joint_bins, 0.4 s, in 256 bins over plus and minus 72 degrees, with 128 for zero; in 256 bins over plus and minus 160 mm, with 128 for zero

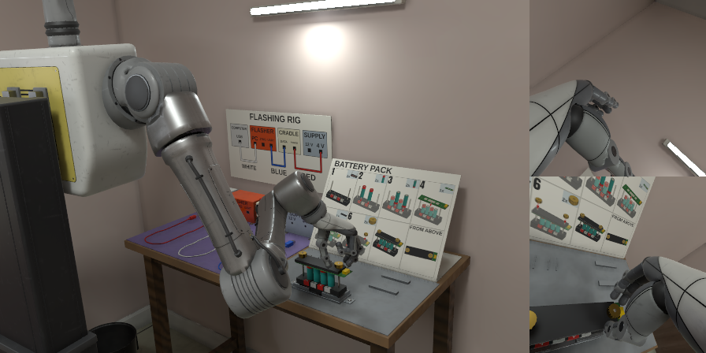R joints -6 32 -21 119 -7 -88 70, 468 -390 105, 0 0 -100, 74 -68 0, 34, tips 14 26 134, 26 76 135, 7 76 135, -11 44 71. L joints -4 47 2 141 -28 -38 146, 514 351 608, 81 -56 17, -47 -80 -36, 104, tips 9 10 133, 25 -112 135, 7 -113 135, -11 -113 131. Torso joints 889. Base. Camera -581 -920 662, 79 56 -27, 56 -82 -6

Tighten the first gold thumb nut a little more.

127 129 127 134 125 125 127 84 128 128 128 128 128 128 128 128 128 128 128 128 128 128 128 128 128 128 128 255 128 128 128 128 128 128 128 128 128 128 128 128 128 128 128 128
